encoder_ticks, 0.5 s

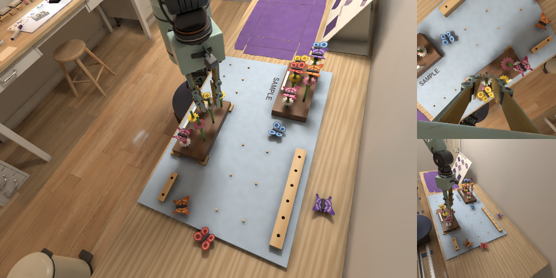R joints -17 34 115 0 31 -8, 687 197 979, 0 0 -100, 43 -90 0, 35. Torso joints 158. Base. Camera 1179 317 1531, -53 -17 -83, -7 99 -15
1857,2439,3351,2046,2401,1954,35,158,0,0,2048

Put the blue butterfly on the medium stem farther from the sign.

1857,2439,3351,2046,2401,1954,52,158,0,0,2048
